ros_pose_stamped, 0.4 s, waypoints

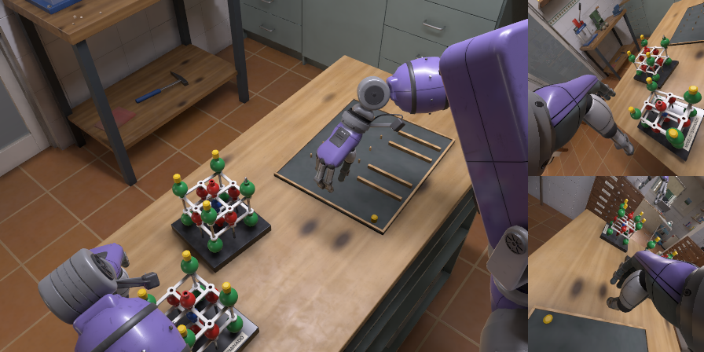R 407 -339 137, 3 3 -100, 52 85 4, 27, tips 15 26 124, 24 68 125, 7 68 125, -10 40 66. L 645 132 277, 0 0 -100, -62 79 0, 96, tips 15 12 123, 21 -106 124, 4 -106 125, -13 -107 122. Base. Camera 246 419 978, 28 -63 -73, -93 -35 -6
right_pose: {position: {x: 0.4068, y: -0.3388, z: 0.1371}, orientation: {x: 0.270, y: 0.963, z: 0.019, w: 0.008}}
right_gripper: {position: 0.0267}
right_thumb: {thumb_x: 0.0145, thumb_y: 0.0259, thumb_z: 0.1240}
right_index: {index_x: 0.0241, index_y: 0.0675, index_z: 0.1250}
right_middle: {middle_x: 0.0066, middle_y: 0.0678, middle_z: 0.1253}
right_ring: {ring_x: -0.0100, ring_y: 0.0401, ring_z: 0.0660}
left_pose: {position: {x: 0.6449, y: 0.1316, z: 0.2766}, orientation: {x: 0.326, y: -0.945, z: 0.000, w: 0.000}}
left_gripper: {position: 0.0960}
left_thumb: {thumb_x: 0.0151, thumb_y: 0.0120, thumb_z: 0.1231}
left_index: {index_x: 0.0211, index_y: -0.1057, index_z: 0.1242}
left_middle: {middle_x: 0.0040, middle_y: -0.1062, middle_z: 0.1253}
left_ring: {ring_x: -0.0125, ring_y: -0.1069, ring_z: 0.1215}
base: {forward: 0.0000, left: 0.0000, turn_left: 0.000}

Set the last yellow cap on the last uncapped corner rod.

right_pose: {position: {x: 0.3025, y: -0.3572, z: 0.0747}, orientation: {x: 0.183, y: 0.983, z: 0.019, w: 0.005}}
right_gripper: {position: 0.0269}
right_index: {index_x: 0.0241, index_y: 0.0676, index_z: 0.1250}
right_middle: {middle_x: 0.0066, middle_y: 0.0684, middle_z: 0.1247}
right_ring: {ring_x: -0.0100, ring_y: 0.0402, ring_z: 0.0656}
left_pose: {position: {x: 0.6448, y: 0.1319, z: 0.2766}, orientation: {x: 0.326, y: -0.945, z: 0.000, w: 0.000}}
